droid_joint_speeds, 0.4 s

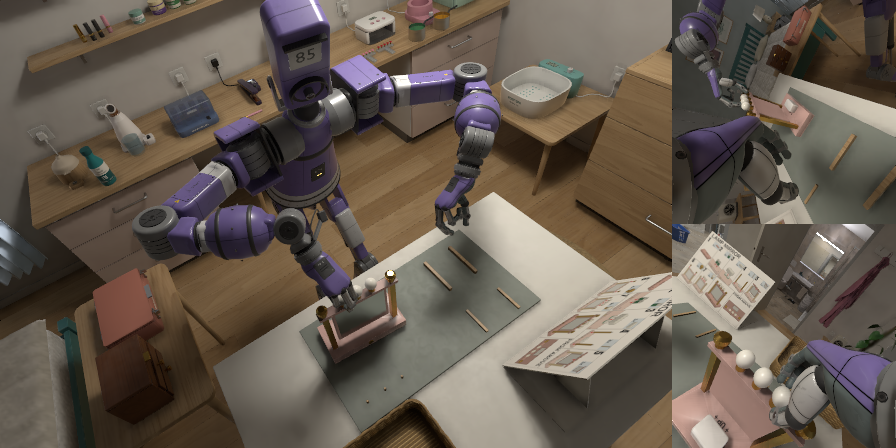R joints 131 66 -107 130 62 -64 64, 471 -196 257, 4 1 -100, 99 13 4, 35, tips 15 22 124, 24 71 126, 6 72 126, -10 41 65. L joints 102 68 -79 116 102 -54 -67, 474 173 233, 47 -2 -88, 17 98 7, 34, tips 15 -22 125, 24 -71 126, 7 -71 125, -10 -40 66. Torso joints 460. Base. Camera 935 -371 1087, -60 26 -75, 55 82 -15

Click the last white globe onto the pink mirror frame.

[0.16, 0.00, 0.20, 0.04, 0.03, -0.14, -0.01, 0.64, 0.000, 0.000, 0.000, 0.000, 0.000, 0.000, 0.000, 0.000, 0.000, 0.000, -0.002, 0.001, 0.00, 0.00, 0.00, 0.00, 0.00, 0.00, 0.00, 0.65, 0.000, 0.000, 0.000, 0.000, 0.000, 0.000, 0.000, 0.000, 0.000, 0.000, 0.000, 0.000, 0.000, 0.000, 0.000, 0.000]
